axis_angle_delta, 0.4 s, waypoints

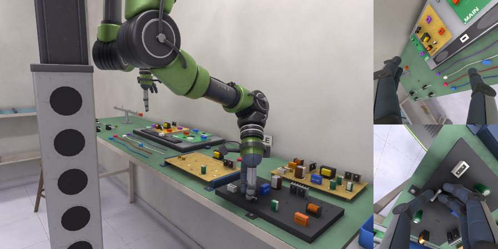R 297 -251 37, 0 0 -100, 59 80 0, 13, tips 0 -13 146, 12 23 147, -12 11 147. L 295 492 222, 33 43 -84, -52 -66 -55, 126, tips 0 75 145, 12 -74 147, -12 -74 147. Base. Camera -141 -709 342, 47 86 -19, 88 -47 1

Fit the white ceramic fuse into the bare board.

right position: 0.0 0.0 -0.3; gripper: 1.3; thumb: 0.0 -0.1 0.0; index: 0.0 -0.1 0.0; middle: 0.0 0.0 0.1
left position: 0.0 0.0 0.0
base: 0.0 0.0 0.0
